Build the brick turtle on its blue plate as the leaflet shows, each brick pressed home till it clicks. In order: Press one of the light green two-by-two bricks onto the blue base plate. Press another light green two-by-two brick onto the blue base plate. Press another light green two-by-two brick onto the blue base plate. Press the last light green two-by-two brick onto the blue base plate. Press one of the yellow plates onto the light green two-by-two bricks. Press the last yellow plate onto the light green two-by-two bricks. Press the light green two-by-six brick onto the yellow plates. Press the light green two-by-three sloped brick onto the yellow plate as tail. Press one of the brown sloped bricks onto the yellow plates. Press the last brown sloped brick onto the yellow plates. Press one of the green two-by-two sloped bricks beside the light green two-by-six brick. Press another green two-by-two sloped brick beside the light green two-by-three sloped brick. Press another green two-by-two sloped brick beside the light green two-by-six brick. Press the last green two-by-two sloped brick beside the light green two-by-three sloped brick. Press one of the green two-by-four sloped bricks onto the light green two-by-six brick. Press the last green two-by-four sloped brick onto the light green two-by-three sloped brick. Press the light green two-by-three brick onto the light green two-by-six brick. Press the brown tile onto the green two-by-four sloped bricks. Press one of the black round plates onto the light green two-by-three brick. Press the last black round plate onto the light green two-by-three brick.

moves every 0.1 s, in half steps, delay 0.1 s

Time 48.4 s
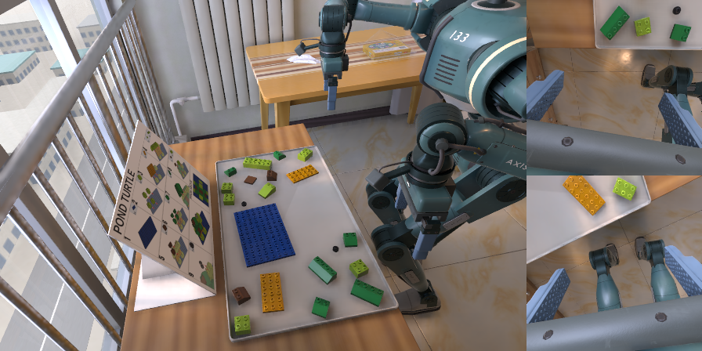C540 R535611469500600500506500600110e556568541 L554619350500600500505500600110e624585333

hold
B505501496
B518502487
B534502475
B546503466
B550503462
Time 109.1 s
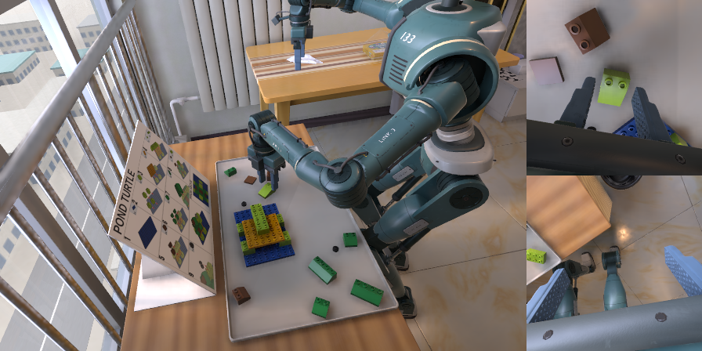C540 R521611542500600500520500598110e573574593 L486667439500600499569500428044e529612377

L500518500
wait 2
L500500500
hold
L500500500502498499460
L500500500502498499460
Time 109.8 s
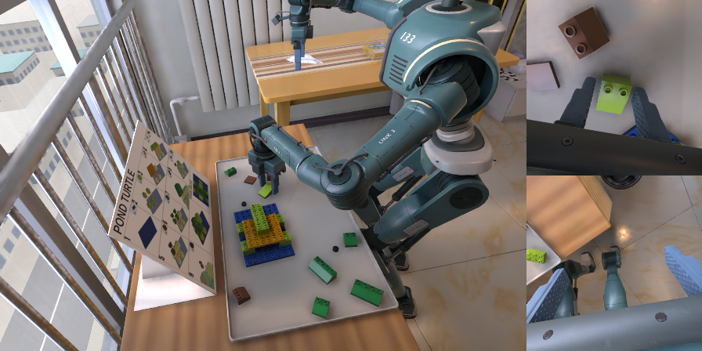C540 R521611542500600500520500598110e573574593 L486668439500600500570500428042e529613377

L500500500500500500460
L500500500498500501467
hold
L500500500500500500500
L500498500
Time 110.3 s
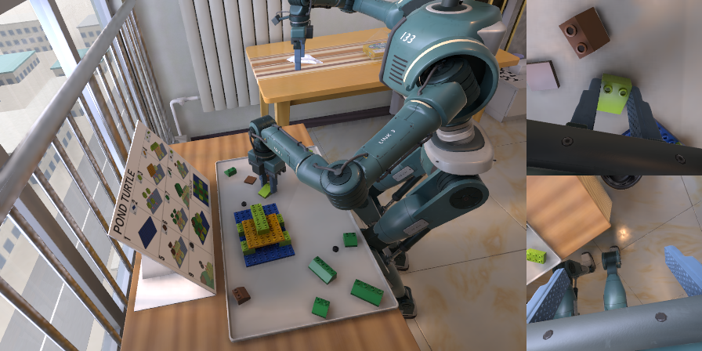C540 R521611542500600500520500598110e573574593 L486668439500600500570500428030e529613377

L499482498500490500500
L498464494500480500500
L499448479500472500500
L498440463500464500500
L497440440500462500500
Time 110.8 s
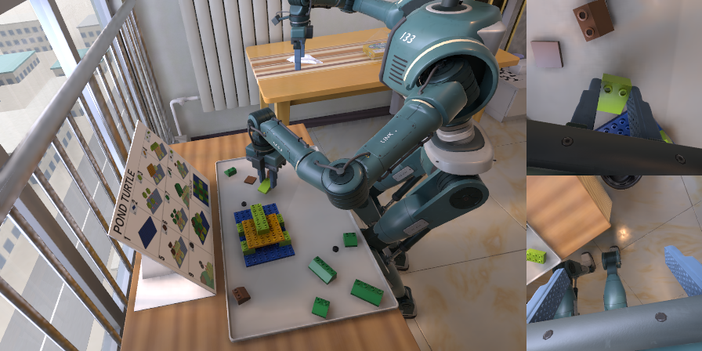C540 R521611542500600500520500598110e573574593 L486658435500600500583500444030e530609374

L495446422499462498500
L495460411499462498500
L493470404500460500500
L494482402500462500500
L493490400500462500500
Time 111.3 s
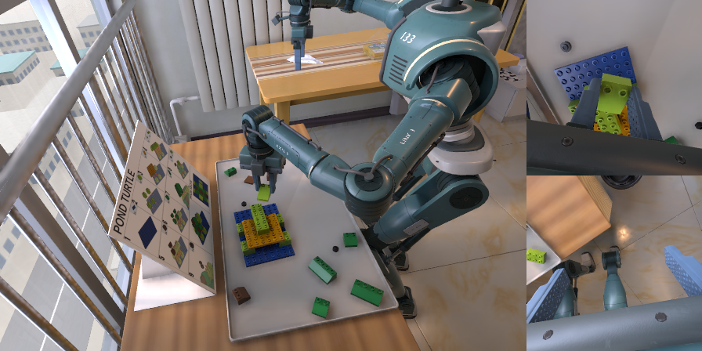C540 R521611542500600500520500598110e573574593 L485648409500600500598500480030e539602359

L494498402500462500500
L494504406498460501500
L496512417497462499500
L496520434500464500500
L497524459500470500500
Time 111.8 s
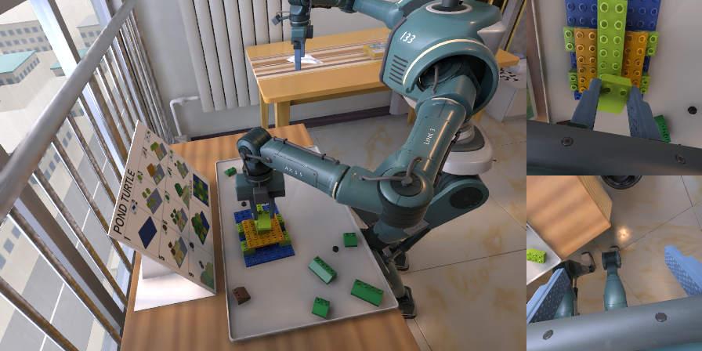C540 R521611542500600500520500598110e573574593 L483651387500600500599500515030e549598350

L498522478500478500500
L499512491498488501500
L501504497e501492497
L500500500500500500500
hold
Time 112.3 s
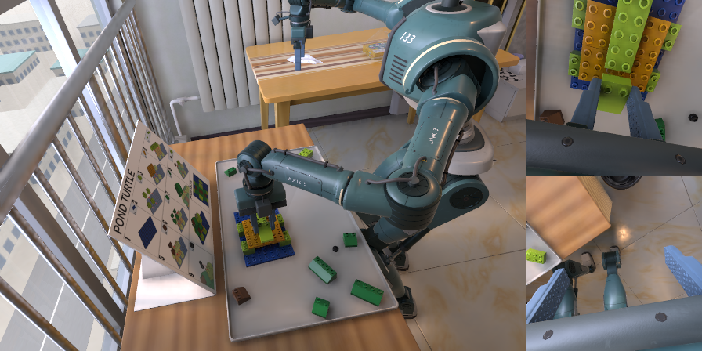C540 R521611542500600500520500598110e573574593 L483653385500600499597500523030e550597349

hold
L501510502
L501522502503500501500
L499530503
L499528503
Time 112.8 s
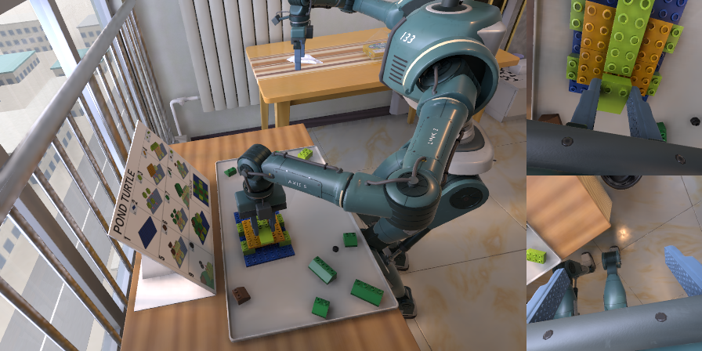C540 R521611542500600500520500598110e573574593 L483657386500600501597500523030e550598350

L499520503
L498514501
L500518500
L500524500
L500524500
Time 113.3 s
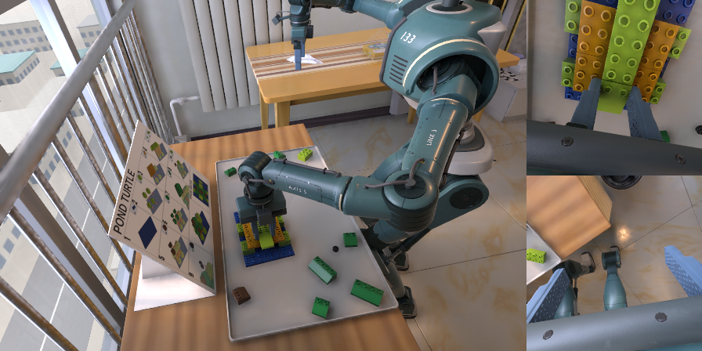C540 R521611543499600500520501598110e573574593 L483660386499600501597500523030e550599350

L500518500
L500512500
L500504500
L500502500
hold
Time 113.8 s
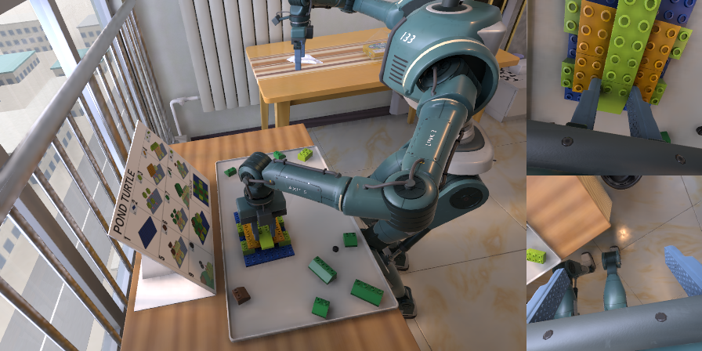C540 R521611542500600500520500598110e573574593 L483660386499600501597500523030e550599350

hold
L500502500500500500513
hold
hold
hold
L500494500
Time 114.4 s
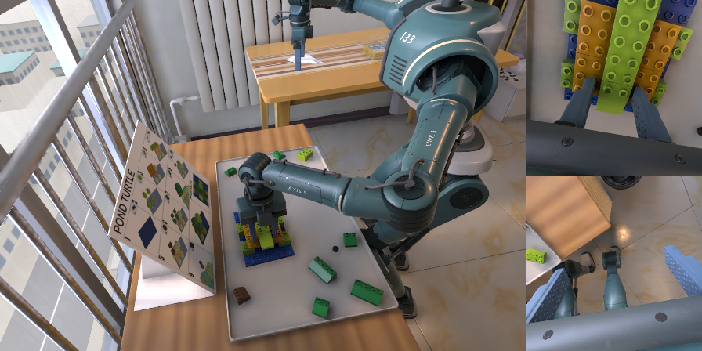C540 R521611542500600500520500598110e573574593 L483661386499600501597500523043e550600350

L500484500
L498472497500494500500
L496466491500482500500
L489470476500464500500
L480478458500446500500
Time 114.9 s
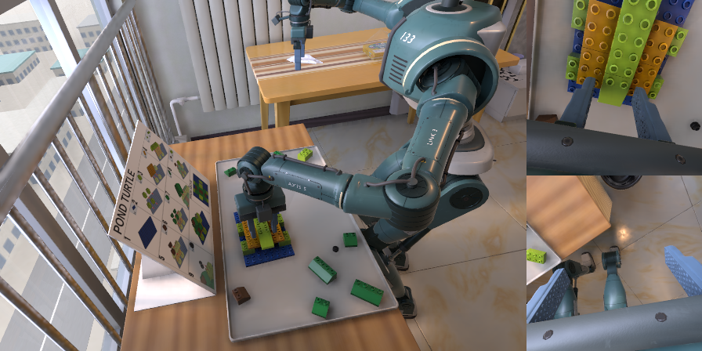C540 R521611542500600500520500598110e573574593 L483655384499600501595500531043e550598349

L476488444499432498500
L474494438500428500500
L473500436500426500500
L472502435500428500500
L471506436500428500500
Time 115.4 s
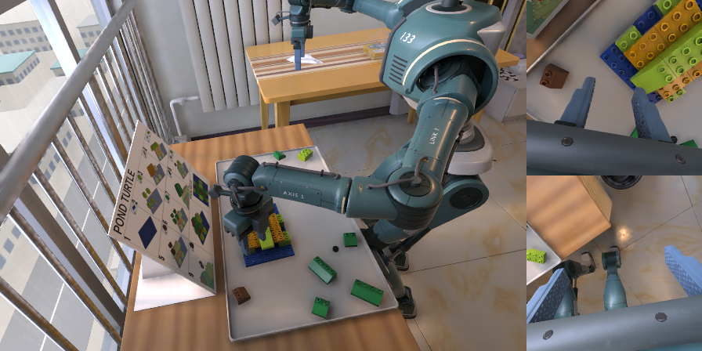C540 R521611542499600500520500598110e573574593 L476653369500600501558499582043e549597350

L472512437498428501500
L473516444498428501500
L478518450500426500500
L484522460500426500500e481504512
L489526472497428499500
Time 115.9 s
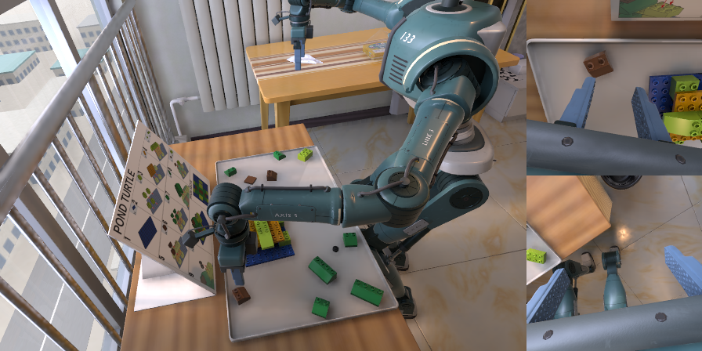C540 R521611542499600500520500598110e573574593 L470656354500600501493499600043e545599353

L492524484497436499500
L495520492500452500500
L498512497500470500500
L501504497500486500500
hold
